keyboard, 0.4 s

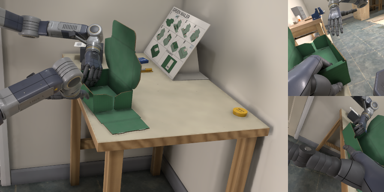R -196 554 1057, 0 100 7, -4 -7 100, 96, tips 122 1 31, 27 143 97, 4 153 102, -18 145 98, -40 123 85. L -201 565 1381, -28 92 -28, -38 16 91, 3, tips 17 -40 123, 22 -59 126, 4 -58 124, -12 -56 121, -28 -56 109. Base. Camera 1389, 4 40 92, 100 -9 0

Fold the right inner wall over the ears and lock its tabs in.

R> d45 f2 s64 i2 e15 L> x3
